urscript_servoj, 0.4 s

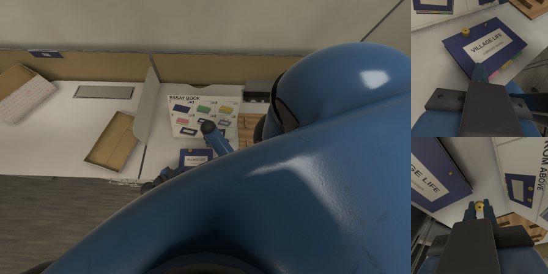R joints -1 -18 116 -9 -105 -40, 296 -248 829, -12 -15 -98, 63 -77 4, 20. L joints -11 -23 95 60 -63 -94, 292 0 791, 14 -81 -57, -99 -17 -1, 0. Torso joints 733. Base. Head -34 66. Camera 78 -33 1635, 33 -22 -92, -56 -83 0
servoj([-0.0094, -0.3107, 2.0198, -0.1596, -1.8315, -0.7043]) # right
rq_move(199) # right
servoj([-0.1893, -0.4029, 1.6663, 1.0428, -1.1022, -1.6409]) # left
rq_move(255) # left
set_torso([0.733])
set_base([0.000, 0.000, 0.0000])
set_head([-0.5934, 1.1597])

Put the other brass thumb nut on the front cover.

servoj([-0.1686, -0.3090, 2.0230, -0.0202, -1.7320, -0.6995]) # right
rq_move(254) # right
servoj([-0.1952, -0.4010, 1.6588, 1.0352, -1.0963, -1.6344]) # left
set_base([0.000, 0.000, 0.0002])
set_head([-0.5910, 1.1595])
